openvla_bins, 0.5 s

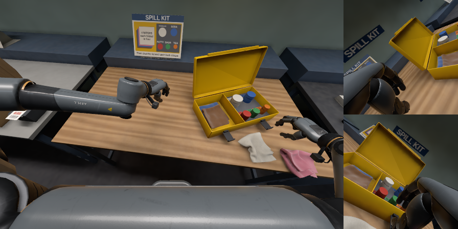R 516 69 537, -3 23 97, -10 -97 23, 30, tips 17 24 124, 26 70 125, 6 70 124, -13 40 66. L -44 -89 574, 13 36 92, -51 82 -25, 23, tips 17 -27 124, 25 -67 125, 6 -66 124, -13 -40 67. Base. Head 0 55. Camera 656, 0 -57 -82

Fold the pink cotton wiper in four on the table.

180 186 113 152 136 143 78 128 128 128 128 128 128 128 128 128 128 128 128 128 128 128 128 128 128 62 128 128 128 128 128 128 128 128 128 128 128 128 128 128 128 128 128
